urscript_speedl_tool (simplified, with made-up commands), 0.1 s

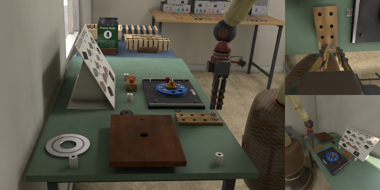R 303 507 1177, -1 100 0, -7 0 100, 28. Base. Camera 577, 2 38 92, 100 -4 0

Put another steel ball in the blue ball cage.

speedl(in_tool([-0.004, -0.001, 0.051, 0.00, 0.00, 0.00]), a=5)
rq_move(202)
set_base([0.000, 0.000, 0.00])
